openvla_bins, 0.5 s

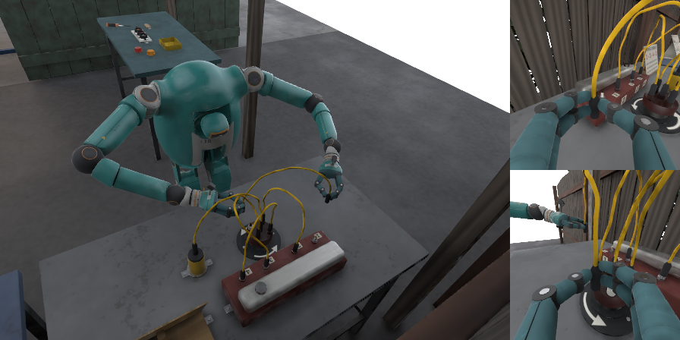R -53 128 1133, 98 17 12, -1 61 -80, 8, tips 0 -12 144, 12 13 146, -12 14 146. L 274 92 1168, -20 80 -57, -98 -14 15, 7, tips 0 12 143, 12 -13 146, -12 -12 146. Base. Camera 1006, 6 -74 -67

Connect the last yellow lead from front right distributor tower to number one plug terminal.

142 138 108 127 135 131 0 128 128 128 128 128 128 128 128 128 99 173 80 127 107 110 0 128 128 128 128 129 127 128 128 128 128 128 128
